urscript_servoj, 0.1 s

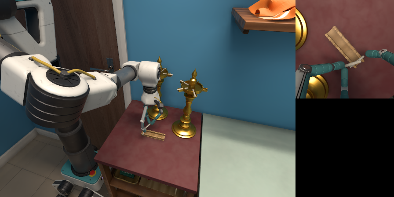R joints 67 13 -103 99 64 -75 -108, 462 85 68, 0 1 -100, -95 -32 0, 34, tips 0 -7 200, 48 28 199, -8 4 201. Torso joints 523. Camera 619 -445 638, -24 76 -60, 95 30 -1
servoj([1.1751, 0.2350, -1.8046, 1.7222, 1.1253, -1.3154, -1.8791])
rq_move(205)
set_thumb([0.000, -0.007, 0.200])
set_index([0.048, 0.028, 0.199])
set_middle([-0.008, 0.004, 0.201])
set_torso([0.523])

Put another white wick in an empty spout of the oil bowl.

servoj([1.2462, 0.2638, -1.6703, 1.8157, 1.2308, -1.4593, -1.4743])
rq_move(226)
set_thumb([0.000, -0.002, 0.198])
set_middle([-0.003, -0.003, 0.199])
